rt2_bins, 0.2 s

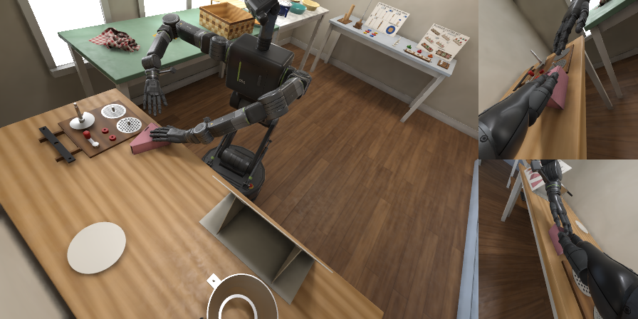R 377 -354 870, 19 16 -97, 73 64 24, 28, tips 55 104 74, 27 143 96, 5 150 107, -17 143 99, -40 123 85. L 498 -164 832, 0 -28 -96, -21 94 -28, 29, tips 55 -104 74, 26 -142 98, 3 -155 100, -18 -146 97, -40 -123 85. Base. Camera 1111 346 1676, -64 -18 -75, -46 87 18

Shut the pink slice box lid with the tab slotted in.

0 121 103 136 128 128 128 181 128 128 128 128 128 128 128 128 128 127 130 126 128 128 128 128 128 124 133 127 126 182 128 128 128 128 127 128 129 129 128 128 128 128 128 128 128 128 128 128
